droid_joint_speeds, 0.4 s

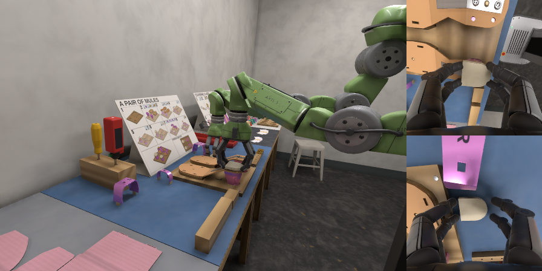R joints -6 21 53 24 138 122 -124, 616 -147 21, 0 0 -100, -5 -100 0, 62, tips 18 -39 146, 18 39 147, -18 39 147, -18 -39 147. L joints -19 -21 93 38 55 -142 81, 470 65 78, 0 0 -100, -99 -12 0, 38, tips 20 28 145, 18 -26 146, -18 -30 146, -18 31 145. Torso joints 646. Base. Camera 303 697 347, 40 -88 -26, -91 -42 4

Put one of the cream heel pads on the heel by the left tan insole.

[0.00, -0.01, 0.01, 0.00, 0.00, 0.00, 0.00, 0.50, 0.000, 0.000, 0.000, 0.000, 0.000, 0.000, 0.000, 0.000, 0.000, 0.000, 0.000, 0.000, -0.01, -0.03, -0.01, 0.03, -0.02, 0.03, -0.02, 0.81, 0.000, 0.000, 0.000, 0.000, 0.000, 0.000, 0.000, 0.000, 0.000, 0.000, 0.000, 0.000, 0.000, 0.000, 0.000, 0.000]
